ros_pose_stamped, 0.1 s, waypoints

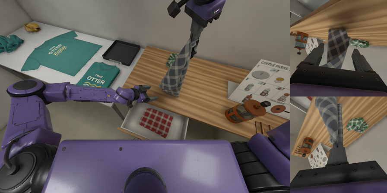R 494 -190 1308, 23 -27 -94, 88 47 8, 3. L 425 -43 988, 38 -76 -53, 89 45 0, 80. Base. Head 0 62. Camera 115 0 1522, 47 0 -88, 0 -100 0
right_pose: {position: {x: 0.4941, y: -0.1897, z: 1.3084}, orientation: {x: 0.509, y: 0.842, z: -0.057, w: 0.171}}
right_gripper: {position: 0.0027}
left_pose: {position: {x: 0.4253, y: -0.0433, z: 0.9879}, orientation: {x: 0.458, y: 0.744, z: -0.255, w: 0.415}}
left_gripper: {position: 0.0799}
base: {forward: 0.0000, left: 0.0000, turn_left: 0.000}
head: {pan: 0.001, tilt: 1.083}

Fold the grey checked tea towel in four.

right_pose: {position: {x: 0.4966, y: -0.2042, z: 1.3360}, orientation: {x: 0.499, y: 0.853, z: 0.005, w: 0.156}}
right_gripper: {position: 0.0000}
left_pose: {position: {x: 0.4246, y: -0.0537, z: 0.9892}, orientation: {x: 0.473, y: 0.743, z: -0.251, w: 0.401}}
base: {forward: -0.0004, left: 0.0000, turn_left: 0.000}
head: {pan: 0.001, tilt: 1.078}
